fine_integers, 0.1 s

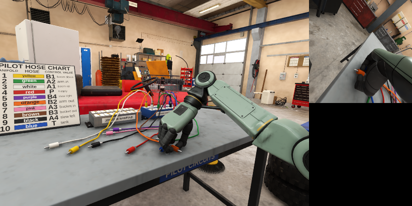R 441 44 849, 18 -2 -98, 12 99 1, 4, tips 22 39 129, 24 72 130, 8 53 89, -14 48 79. Camera 133 435 1100, 71 -68 -18, -69 -73 4
44116,4429,84931,1834,29584,-87,416,2225,3928,12889,2395,7238,13035,804,5270,8925,-1374,4817,7940

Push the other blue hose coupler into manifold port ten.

44108,4367,84751,1844,29592,-127,64,2273,4370,12589,2495,6642,12735,803,5274,8784,-1375,4866,7795
